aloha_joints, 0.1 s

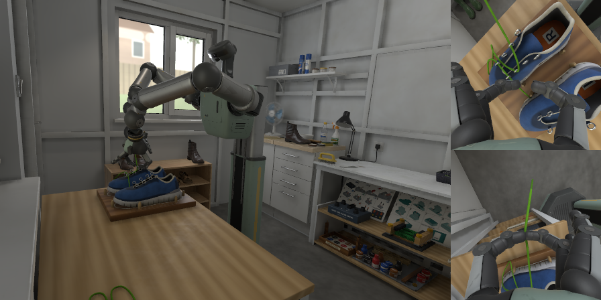R joints 122 28 -132 111 -69 22 -4, 471 -232 941, -13 -19 -97, -97 22 8, 0, tips 0 -8 129, 23 78 145, 0 4 130, -23 80 145. L joints 107 30 -118 96 -50 29 116, 532 68 927, -14 -38 -91, -73 67 -17, 16, tips 0 18 129, 23 -101 130, 0 -16 131, -23 -102 130. Torso joints 713. Base. Camera 821 1224 1216, -53 -83 -17, -85 53 5
[1.860, 0.530, -2.058, 1.672, -0.880, 0.501, 2.030, 0.13, 0.000, 0.018, 0.129, 0.023, -0.101, 0.130, 0.000, -0.016, 0.131, -0.023, -0.102, 0.130, 2.137, 0.481, -2.312, 1.930, -1.211, 0.386, -0.077, 0.00, 0.000, -0.008, 0.129, 0.023, 0.078, 0.145, 0.000, 0.004, 0.130, -0.023, 0.080, 0.145, 0.713, 0.000, 0.000, 0.000]

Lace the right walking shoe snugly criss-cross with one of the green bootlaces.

[1.983, 0.460, -2.152, 1.720, -0.898, 0.480, 1.744, 0.12, 0.000, 0.018, 0.129, 0.023, -0.103, 0.129, 0.000, -0.016, 0.131, -0.023, -0.102, 0.130, 2.133, 0.487, -2.292, 1.924, -1.215, 0.392, 0.000, 0.00, 0.000, 0.001, 0.123, 0.023, 0.078, 0.145, 0.000, -0.009, 0.121, -0.023, 0.080, 0.144, 0.713, 0.000, 0.000, 0.000]
